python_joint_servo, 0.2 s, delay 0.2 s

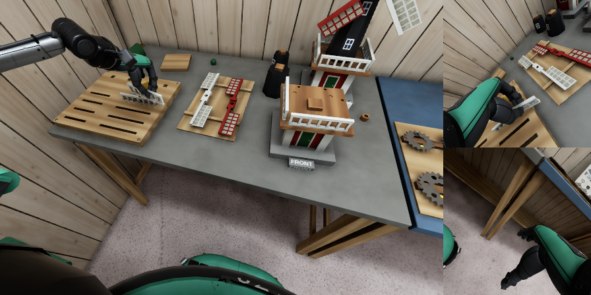R joints -54 5 40 109 78 -41 -63, 115 -449 669, 1 1 -100, 100 0 1, 96, tips 15 -12 123, 21 106 124, 4 106 125, -13 107 122, -28 104 102. L joints 73 85 -74 107 75 -48 18, 507 382 947, 1 0 -100, -99 16 -1, 4, tips 14 -37 124, 24 -55 126, 7 -56 125, -9 -41 57, -21 -40 52. Torso joints 270. Base. Head 17 49. Camera 115 23 1315, 55 19 -81, 29 -96 -3
right.servo_j([-0.935, 0.091, 0.704, 1.899, 1.363, -0.716, -1.106])
right.gripper.move(0.096)
right.move_thumb(0.015, -0.012, 0.123)
right.move_index(0.021, 0.106, 0.124)
right.move_middle(0.004, 0.106, 0.125)
right.move_ring(-0.013, 0.107, 0.122)
right.move_little(-0.028, 0.104, 0.102)
left.servo_j([1.271, 1.480, -1.295, 1.872, 1.305, -0.833, 0.317])
left.gripper.move(0.004)
left.move_thumb(0.014, -0.037, 0.124)
left.move_index(0.024, -0.055, 0.126)
left.move_middle(0.007, -0.056, 0.125)
left.move_ring(-0.009, -0.041, 0.057)
left.move_little(-0.021, -0.040, 0.052)
torso.move(0.270)
base.move(0.000, 0.000, 0.000)
head.move(0.300, 0.852)

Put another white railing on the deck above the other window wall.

left.servo_j([1.464, 1.338, -1.377, 1.930, 1.382, -0.947, 0.232])
left.gripper.move(0.000)
left.move_thumb(0.016, -0.046, 0.121)
left.move_index(0.023, -0.050, 0.124)
left.move_middle(0.006, -0.054, 0.124)
left.move_ring(-0.010, -0.041, 0.057)
left.move_little(-0.021, -0.042, 0.051)
head.move(0.298, 0.850)
